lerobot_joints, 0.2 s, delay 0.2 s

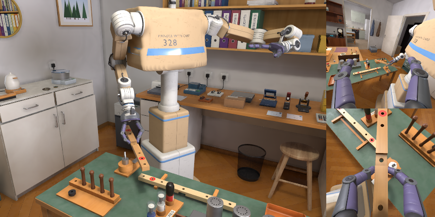R joints -50 -10 8 119 0 -32 91, 182 -313 145, 56 -13 -82, -23 -97 -1, 23, tips 0 -19 145, 0 21 146. L joints 53 64 -38 76 -84 65 122, 373 294 556, 2 -100 -7, -97 -3 22, 126, tips 0 75 146, 0 -74 147. Torso joints 716. Base. Camera 1134 -741 666, -80 50 -33, 52 85 1
{"right_j1.pos": -50.4, "right_j2.pos": -10.0, "right_j3.pos": 7.7, "right_j4.pos": 118.7, "right_j5.pos": 0.4, "right_j6.pos": -32.1, "right_j7.pos": 90.5, "right_grip.pos": 18, "right_thumb_x.pos": 0.0, "right_thumb_y.pos": -18.7, "right_thumb_z.pos": 145.1, "right_index_x.pos": 0.0, "right_index_y.pos": 21.0, "right_index_z.pos": 145.8, "left_j1.pos": 53.2, "left_j2.pos": 63.6, "left_j3.pos": -37.9, "left_j4.pos": 75.7, "left_j5.pos": -83.6, "left_j6.pos": 65.2, "left_j7.pos": 121.9, "left_grip.pos": 100, "left_thumb_x.pos": 0.0, "left_thumb_y.pos": 74.6, "left_thumb_z.pos": 146.0, "left_index_x.pos": 0.0, "left_index_y.pos": -74.1, "left_index_z.pos": 146.5, "t1.pos": 716.5, "forward.pos": 0.0, "left.pos": 0.0, "turn_left.pos": 0.0}

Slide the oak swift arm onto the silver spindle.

{"right_j1.pos": -50.5, "right_j2.pos": -10.4, "right_j3.pos": 8.3, "right_j4.pos": 116.1, "right_j5.pos": 0.4, "right_j6.pos": -29.2, "right_j7.pos": 90.8, "right_grip.pos": 7, "right_thumb_x.pos": 0.0, "right_thumb_y.pos": 7.1, "right_thumb_z.pos": 131.8, "right_index_x.pos": 0.0, "right_index_y.pos": -19.1, "right_index_z.pos": 123.9, "left_j1.pos": 53.1, "left_j2.pos": 63.6, "left_j3.pos": -37.7, "left_j4.pos": 75.8, "left_j5.pos": -83.6, "left_j6.pos": 65.2, "left_j7.pos": 122.1, "left_grip.pos": 100, "left_thumb_x.pos": 0.0, "left_thumb_y.pos": 74.6, "left_thumb_z.pos": 146.0, "left_index_x.pos": 0.0, "left_index_y.pos": -74.1, "left_index_z.pos": 146.5, "t1.pos": 716.2, "forward.pos": 0.2, "left.pos": 0.0, "turn_left.pos": 0.0}
